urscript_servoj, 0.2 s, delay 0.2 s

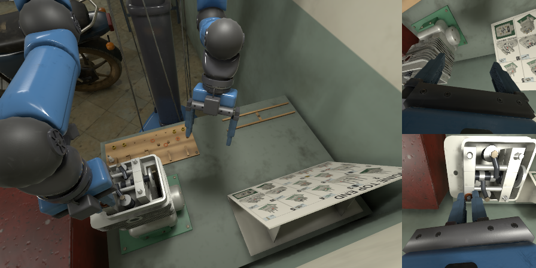R joints -11 46 57 0 -104 -10, 665 -103 296, -3 -1 -100, -35 93 0, 16. L joints -7 5 115 7 -95 -14, 527 137 276, 39 -17 -90, 39 92 0, 94. Torso joints 817. Base. Camera 803 72 714, -54 9 -84, 15 99 1
servoj([-0.1911, 0.7959, 0.9957, -0.0040, -1.8210, -0.1727]) # right
rq_move(211) # right
servoj([-0.1141, 0.0843, 2.0006, 0.1209, -1.6594, -0.2481]) # left
rq_move(0) # left
set_torso([0.817])
set_base([0.000, 0.000, 0.0000])

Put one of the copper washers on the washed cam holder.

servoj([-0.1911, 0.7964, 0.9911, -0.0042, -1.8171, -0.1726]) # right
rq_move(170) # right
servoj([-0.1142, 0.0851, 1.9996, 0.1208, -1.6596, -0.2481]) # left
set_base([0.000, 0.000, -0.0003])
